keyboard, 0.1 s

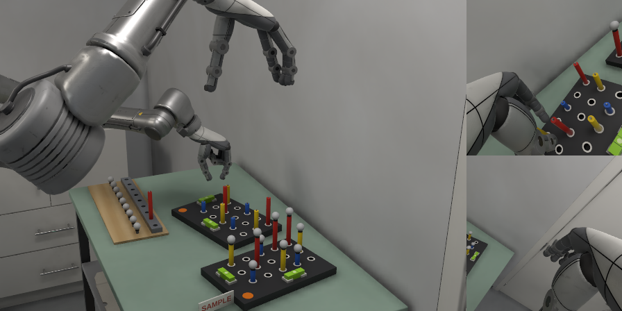R 19 229 940, 0 100 0, 92 0 40, 104, tips 9 -10 133, 25 112 135, 7 113 135, -11 113 131. L -49 655 1573, 1 100 1, -96 1 -28, 10, tips 16 -32 134, 17 -69 136, 7 -46 73, -11 -44 66. Base. Camera 792, 0 36 93, 100 0 0

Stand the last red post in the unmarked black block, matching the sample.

R> a1 L> a23 r4 s5 x1 middle 0 1 -1 ring 1 0 2
